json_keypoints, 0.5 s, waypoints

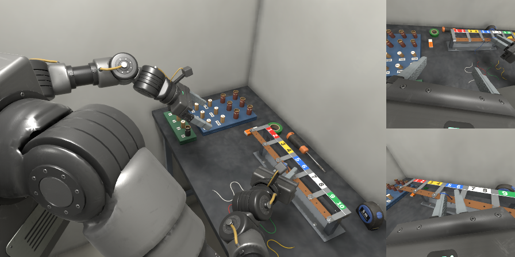R 488 -557 154, 86 -44 -24, -43 -90 10, 19. L 600 -282 218, 28 -72 -63, -93 -35 0, 110. Camera -110 -425 813, 72 18 -67, 25 -97 0
{"right": {"points": [384.6, -503.6, 183.5, 496.5, -539.5, 152.5, 479.6, -574.4, 156.5]}, "left": {"points": [566.6, -195.5, 293.8, 539.0, -305.5, 217.9, 660.5, -259.4, 218.1]}}

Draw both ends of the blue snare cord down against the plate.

{"right": {"points": [359.7, -490.6, 180.8, 473.3, -523.4, 149.5, 452.5, -565.4, 153.2]}, "left": {"points": [566.4, -195.4, 293.9, 538.8, -305.5, 218.0, 660.3, -259.3, 218.3]}}
